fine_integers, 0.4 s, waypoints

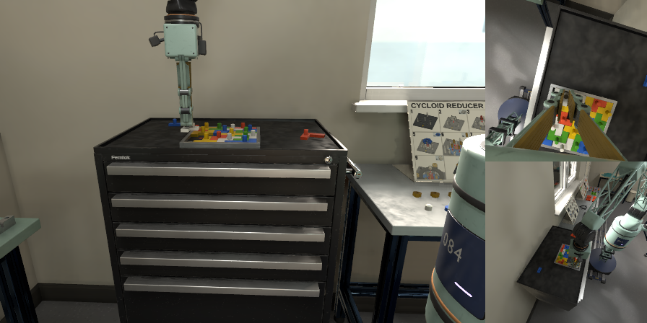R 657 -446 78, 1 -1 -100, 13 -99 1, 11. Base. Camera 454 425 232, 5 -95 -31, -100 -5 0
65721,-44649,7835,31223,2045,165,1136,0,0,0

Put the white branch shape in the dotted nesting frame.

64804,-43966,7590,31355,2172,-90,0,7,3,0
